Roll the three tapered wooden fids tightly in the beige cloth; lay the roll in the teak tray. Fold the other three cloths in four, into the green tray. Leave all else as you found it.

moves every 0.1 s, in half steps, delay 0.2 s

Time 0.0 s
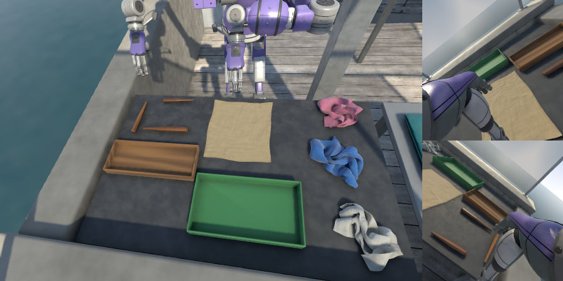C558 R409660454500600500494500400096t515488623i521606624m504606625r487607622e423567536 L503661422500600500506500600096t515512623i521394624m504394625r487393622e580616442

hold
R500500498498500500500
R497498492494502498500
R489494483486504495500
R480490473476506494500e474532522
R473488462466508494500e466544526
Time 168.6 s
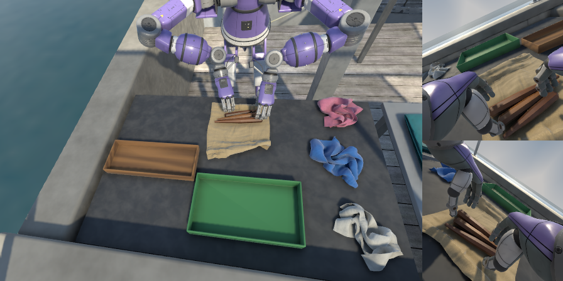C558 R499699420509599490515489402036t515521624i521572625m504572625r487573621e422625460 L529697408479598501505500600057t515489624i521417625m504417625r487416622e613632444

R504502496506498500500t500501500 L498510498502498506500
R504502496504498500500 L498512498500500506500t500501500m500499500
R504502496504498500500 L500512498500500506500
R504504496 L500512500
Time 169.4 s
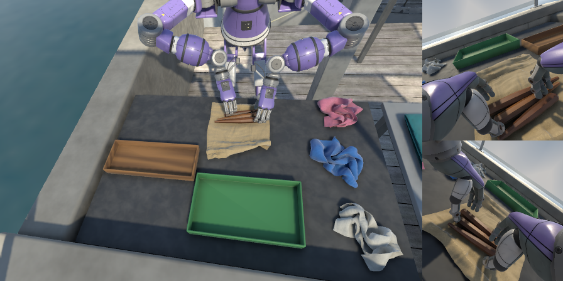C558 R501700418507600497518496402035t515522624i521572625m504572625r487573621e425623457 L528702407472596501504500600059t515490624i521417625m504416625r487416622e615637446

R504502496i500499500m500499500 L500512500502500504500
R506502496502498500500 L500510500500500504500
R506502496504498502500 L502510500
R502502498 L500506500500500502500
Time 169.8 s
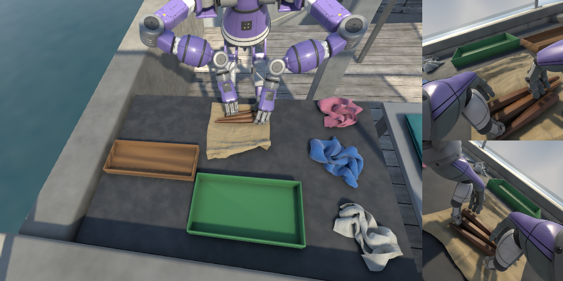C558 R502701418506600499519498402035t515522624i521572625m504572625r487572621e426623456 L528704407469595502504499600059t515490624i521417625m504416625r487416622e615638447

hold
L500500500
hold
hold
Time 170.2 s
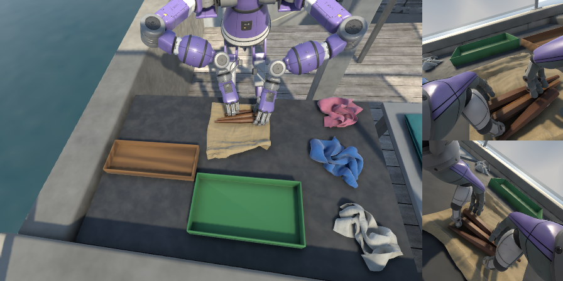C558 R503701417505600501520500402034t515522624i521571625m504571625r487572621e427622455 L528706407468595502504499600059t515490624i521417625m504416625r487416622e615640447

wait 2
Lt500499500i500501500m500501500
L500500498498500500500t500498500i500502500m500502500r500502500
Lt500495500i500503500
L500502498498500500500t500498500m500502500
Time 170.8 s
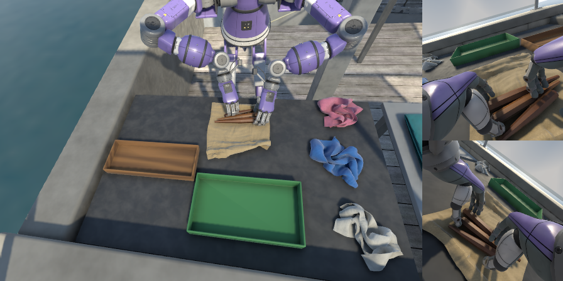C558 R503701417505600501520500402034t515522624i521571625m504571625r487572621e427623455 L528705407467595502504499600058t515490624i521417625m504416625r487416622e616640448

L500502498498500500500t500498500r500502500
Lt500496500i500503500m500502500r500504500
Lt500501500i500501500m500501500
L498500498t500496500i500503500m500502500r500504500
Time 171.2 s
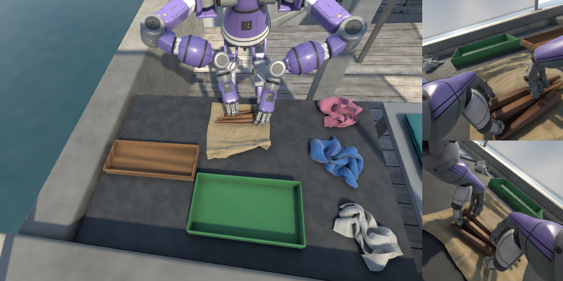C558 R503701417505600501520500402034t515522624i521571625m504571625r487572621e427623455 L528706406468595500504501600053t515487624i521419625m504419625r487418622e616640448

L498500498498500500500t500499500m500502500
L500500498t500498500i500501500m500501500r500503500
L500500498t500496500i500502500m500502500
L500500496t500497500i500503500m500504500
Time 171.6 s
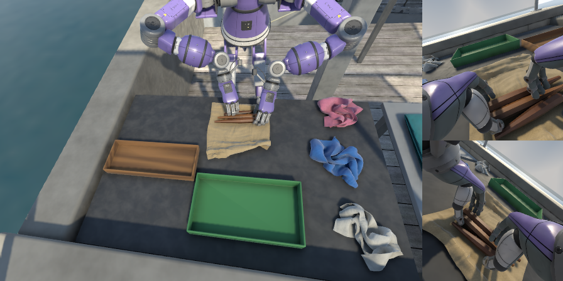C558 R503701417505600501520499402034t515522624i521571625m504571625r487572621e427623455 L527706406468595500504502600048t515484624i521422625m504421625r487423622e615640448

Lt500496500i500502500m500502500r500503500
Lr500501500
Lt500495499i500502500m500501499
Lr500501499
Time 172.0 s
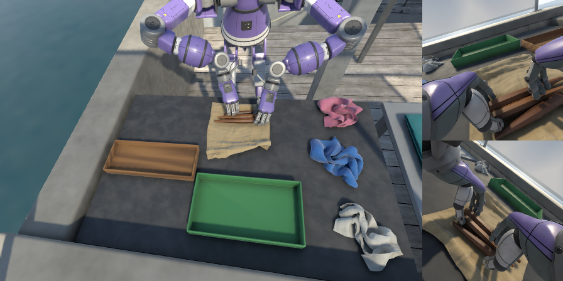C558 R503701417505600501520499402034t515522624i521571625m504571625r487572621e427623455 L528706406468595499504502600045t515483625i521424625m504423626r487424622e615640448

hold
Lm500501500
Lr500501500
hold
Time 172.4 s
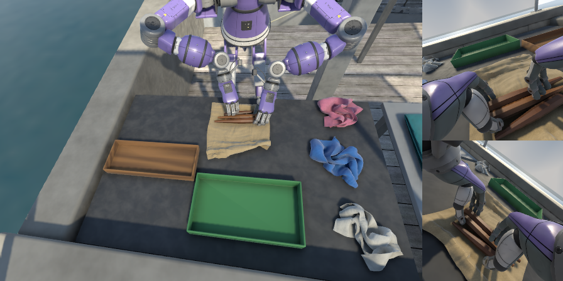C558 R503701417505600501520499402034t515522624i521571625m504571625r487572621e427623455 L528706406468595499504502600044t515483624i521424625m504424625r487424621e615640448

hold
Lr500501500
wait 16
Li500503500
hold
hold
hold
hold
hold
hold
hold
hold
hold
hold
Lr501501500
hold
hold
Lr500501500
hold
hold
hold
hold
hold
hold
hold
hold
hold
hold
hold
hold
hold
hold
hold
L500500498e498492496
L500500494
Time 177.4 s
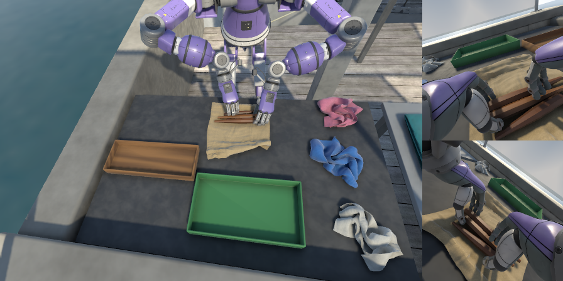C558 R503701417505600501520499402034t515522624i521571625m504571625r487572621e427623455 L528706406468595499504502600044t515483624i521424626m504423625r488424622e615640448

L499498492
L499498490
L499500490500498500500
L501500492
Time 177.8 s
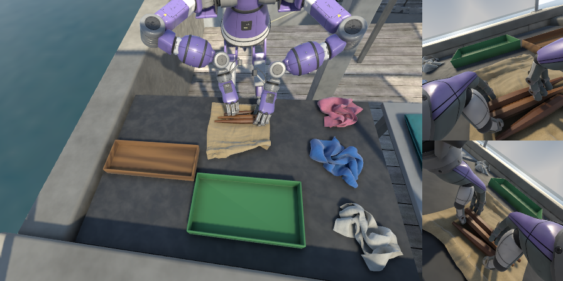C558 R503701417505600501520500402034t515522624i521571625m504571625r487572621e427623455 L528706405468595499504502600044t515483624i521425626m504423625r488424622e615639447

L501500492i499502499
L501500490
L499500490
L499498490i500502500
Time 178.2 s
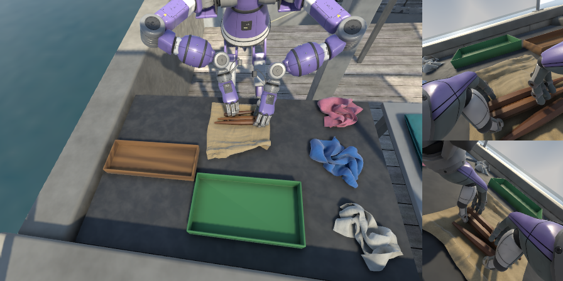C558 R503701417505600501520499402034t515522624i521571625m504571625r487572621e427623455 L527706403468595499503502600044t515483624i521425625m504423625r488424622e614639446

L499498492500498500500
L500500496
hold
hold
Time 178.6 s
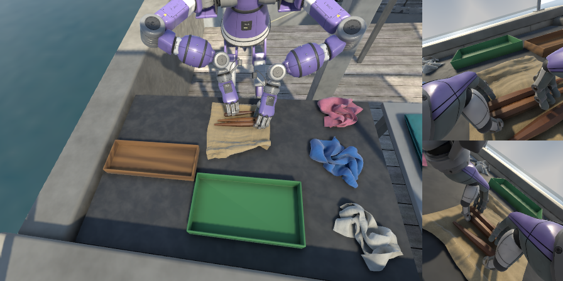C558 R503701417505600501520499402034t515522624i521571625m504571625r487572621e427623455 L527705401468595499503502600044t515483624i521425625m504423625r488424622e613639446

hold
hold
hold
R502502498500502500500t500502500i500499500r500499500
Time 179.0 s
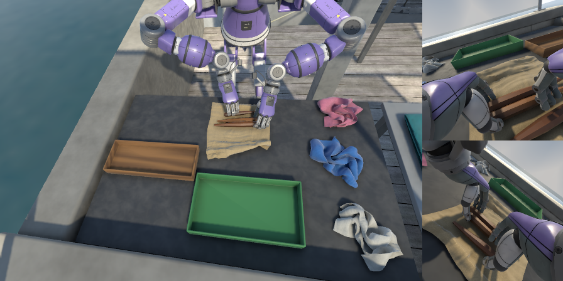C558 R503701417505600501520499402034t515522624i521571625m504571625r487572621e427623455 L527705401468595499503502600044t515483624i521425625m504423625r488424622e613639446

R504504496500506500500t500507499i500496500m500498500
R506508496500508500500t500501500i500499500m500499500r500498500
R506510496500508500500t500505499i500497499m500498499
R504510496500508500500t500498500i500501500m500499500
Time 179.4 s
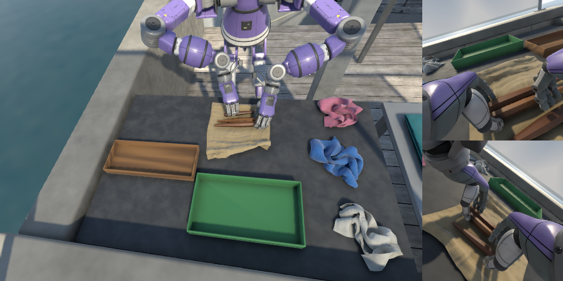C558 R503701417505600500519500402033t515523624i521571625m504571625r487571621e428623455 L527705401468595499503502600044t515483624i521425625m504423625r488424622e613639446

R504510496500506498500e511502493
R502512498e508502495
R500512498500502500500e502506498 L500500498
R500512500
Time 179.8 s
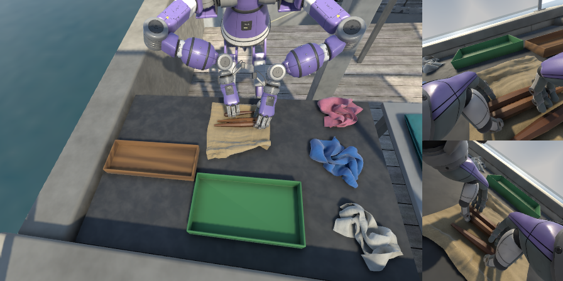C558 R504703416505600500513500401028t515526624i521569625m504569625r487570621e430625453 L527705401468595499503502600044t515483624i521425625m504423625r488424622e613639446

R500510500500502500500
R500508500
R500506500
hold
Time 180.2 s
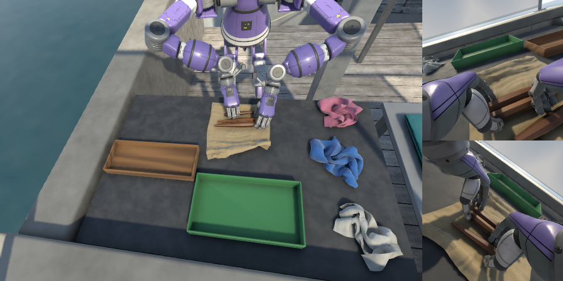C558 R504706416506600500512500401030t515525624i521570625m504569625r487570621e431626453 L527705400468595499503502600044t515483624i521425625m504423625r488424622e613639446

hold
Rm500502501
Ri500499500m500500501r500499500
Rt500502500
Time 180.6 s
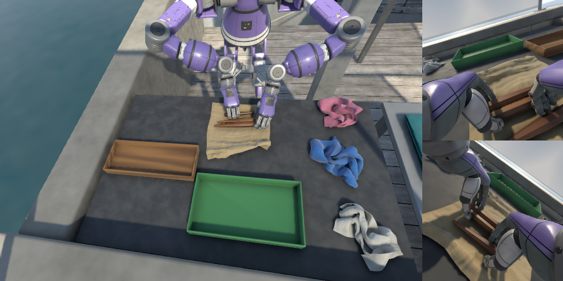C558 R505707416506600500511499401029t515524624i521570625m504568625r487570621e431627453 L527705400468595499502502600044t516483624i521424625m504423625r488424622e613639446

R500502498t500506499i500496499m500498499r500496500
R500502496t501511498i500494499m500497499r500497500
R500502496t501511498i499493499m500497499 Lr499501500
Rt500508498
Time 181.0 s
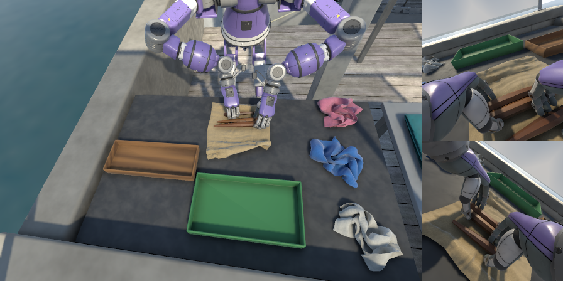C558 R504707416506600500511499401024t515528623i521567625m504566625r487567621e431627453 L527705400468595499502502600044t516483624i521424625m504423625r488424622e613639446

Rt500506499i500495499m500498500r500495500
Rt500506499i500494499m500497500r500494500
R500500498
Rt501508498r500497500
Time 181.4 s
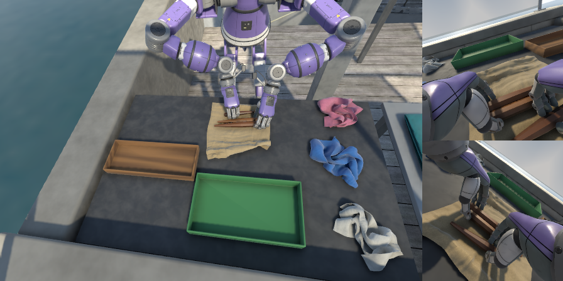C558 R505707415506600500511500401015t516533623i521564625m504564624r487564621e431627452 L527705400468595499503502600044t515483624i521424625m504423625r487424622e613639446

Rt501509497i500494498m500497499r500499500 Lt499496500
Rt501510497
Rr501498499
Lr501501499
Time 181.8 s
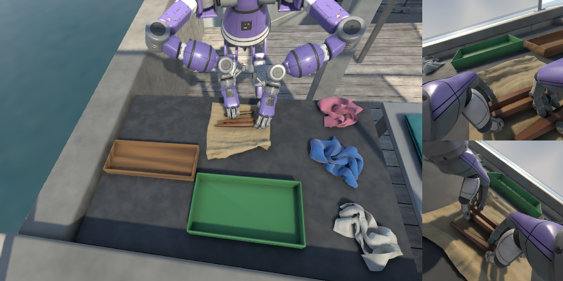C558 R505707415506600500511500401014t516533623i521563625m504562624r487561622e431627452 L527705400468595499503502600044t515483624i521425625m504423625r487424622e613639446

Rm500498500
Rr500499500
hold
Lr500500501
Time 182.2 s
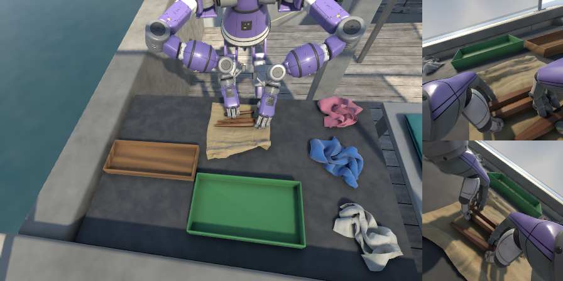C558 R505707415506600500511500401014t516533623i521562624m504562625r488561621e431627452 L527705400468595499503502600044t515483624i521425625m504423625r487424621e613639446

hold
Lr500501500
hold
Lr500502499
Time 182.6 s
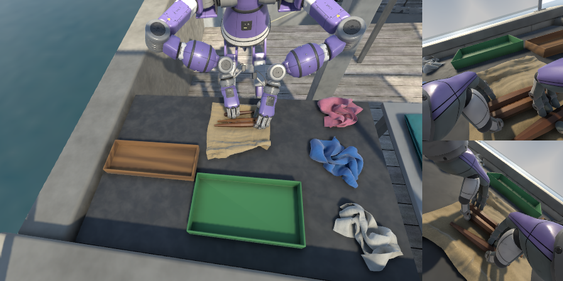C558 R505706415506600500511500401013t516533623i521562624m504562625r488561622e431627452 L527705400468595499503502600044t515483624i521425625m504423625r487424622e613639446

Lr500501500
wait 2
R498498500
R496490502500502500500
R492482501 Lt500495500
R488478501500502500500t501507498m500497499r500499500
R484478501500502500500t499499501i500499501m500499500
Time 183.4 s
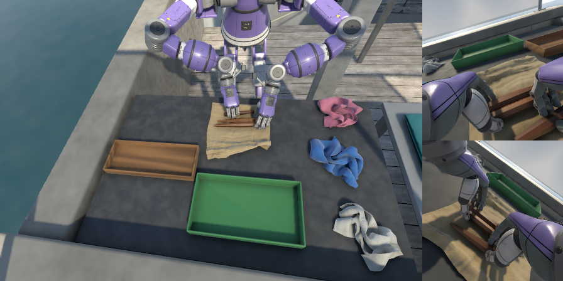C558 R504706415506600500511500401011t516536623i521562624m504562625r488560622e431626453 L527705400468595499503502600044t515483624i521425625m504423625r487424622e613639446

R482480501500504500500t499498501i500500501m500499500r500499500 Lt500496499
R478482500500504500500t499493503i500503502m500498501r500498500
R484488501t499493503i500503501m500501501
Rt500499501i500500501m499500500
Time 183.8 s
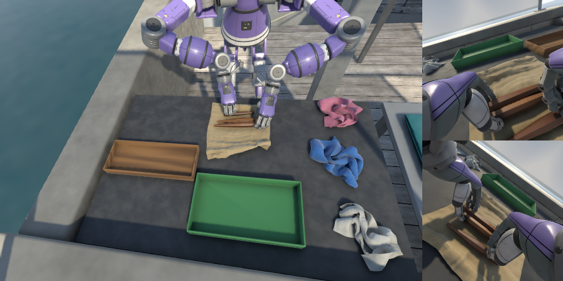C558 R501701416506600500509500400003t516540622i521558624m504560624r488559621e427624455 L527705400468595499503502600044t515483625i521424625m504423625r487424622e613639446

Rt500499501i500499500m500499500
Rt500502500i500499500m500499500
R502500500t499500500i500501500r500501500 L500500500
R504500500498500500500t500498500i500502500m500501500r500502500
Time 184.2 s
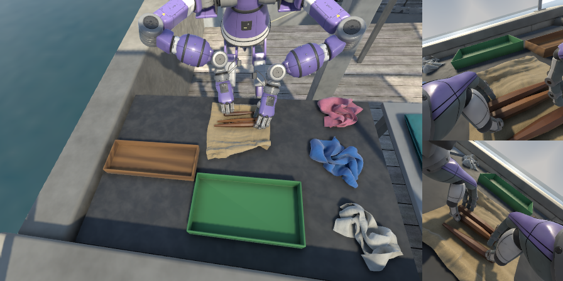C558 R499700416506600500508500400008t515536624i521559625m504559625r488558621e425623457 L527705400468595499502502600044t515483624i521424625m504423625r487424622e613639446

R508500503496502502500t500494500i500505500m500505500r500506500
R510502503496502502500t500493500i500505500m500506500r500507500
R512506503496502502500t500494500m500505500
R514510503494502502500t500495500i500504500m500505500r500505500
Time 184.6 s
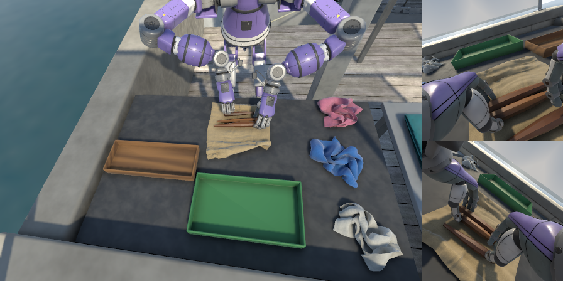C558 R500700416505600498507498400014t515533624i521562625m504561625r488561621e426623456 L527705400468595499503502600044t515482624i521425625m504423625r487424622e613639446

R516514501494502502500t500496500i500504500m500504500r500504500
R516518501494500502500i500503500
R512518501494500500500
R506514500
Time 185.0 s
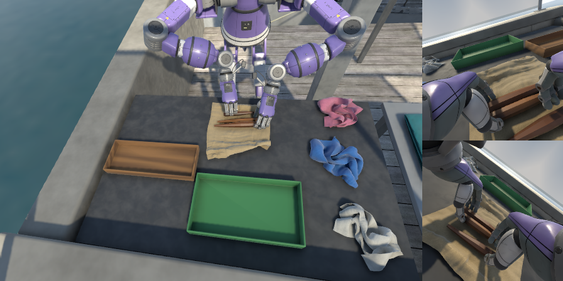C558 R502702416504600495506495400024t515527624i521566625m504567625r488567621e429626454 L527705400468595499502502600043t515482624i521425625m504423625r487424622e613639446

R502508498498500500500
hold
R500502500
hold
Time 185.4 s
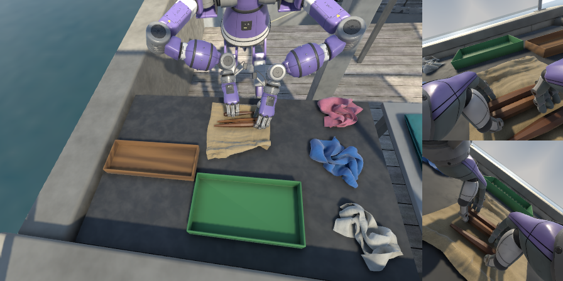C558 R504705416504600492506492401027t515526624i521568625m504568625r488568621e431629453 L527705400468595499503502600043t515482624i521425625m504423625r487424622e613639446

hold
R500502500
R500504500
R500506500
R500506500
R500508500
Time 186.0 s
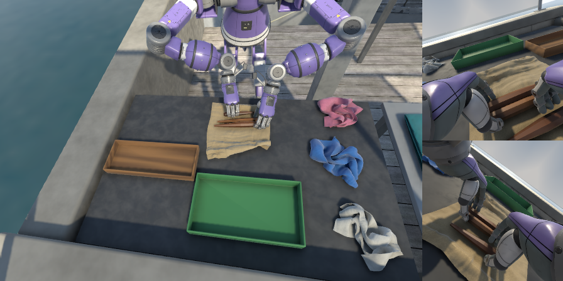C558 R504705416504600492506492401027t515526624i521568625m504568625r488569621e431630453 L527705400468595499503502600043t515482624i521425625m504423625r487424622e613639446

R500510500
R500508500
R500506500
hold
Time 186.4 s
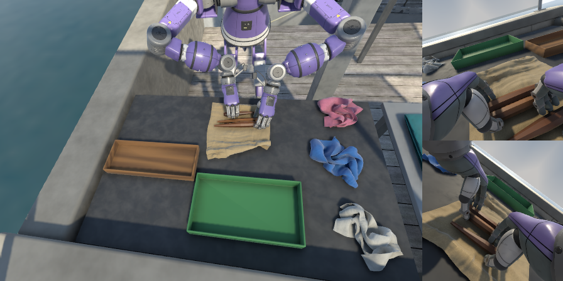C558 R504707416504600492506492401027t515526624i521568625m504568625r488569621e431631453 L527705400468595499502502600043t515482624i521425625m504423625r487424622e613639446

hold
hold
hold
R500502500t500501500r500498500
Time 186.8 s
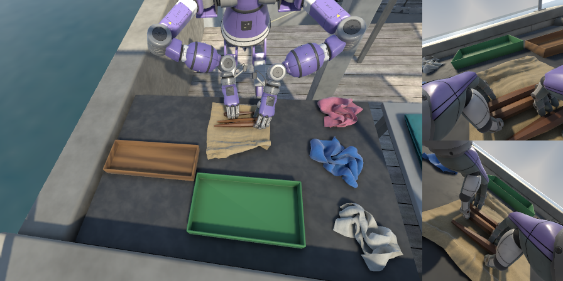C558 R504707416504600492506491401027t515526624i521568625m504568625r488569621e431631453 L527705400468595499502502600044t515482624i521425625m504423625r487424622e613639446

Rt501505500i500497500m500499500r500496500
R500502500t501509498i500495499m500498499r500496500
R500502500t501512497i500493498m500497499e506496496
Rt501510497i500494498m500496499
Rr500497500
